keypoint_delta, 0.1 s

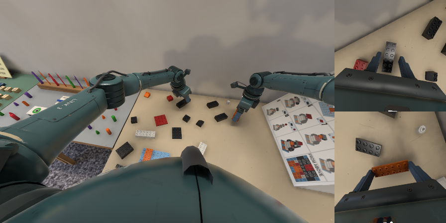R 375 507 417, 1 100 1, 61 -1 79, 95. L 100 507 533, 32 92 24, 63 -1 -78, 49. Base. Head 10 50. Camera 558, 0 77 64, 100 0 0

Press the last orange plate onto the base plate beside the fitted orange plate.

R449497470513499501483501499 L500500500 B500500500
